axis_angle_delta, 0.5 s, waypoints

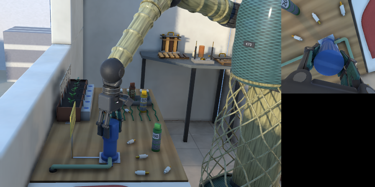R 959 -45 121, 0 -1 -100, 96 29 0, 58. Camera 1537 831 633, -60 -73 -33, -79 62 6

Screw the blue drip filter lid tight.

position: -0.1 0.6 -0.2; rotation: 0.01 -0.01 -1.00 63.1; gripper: 7.4
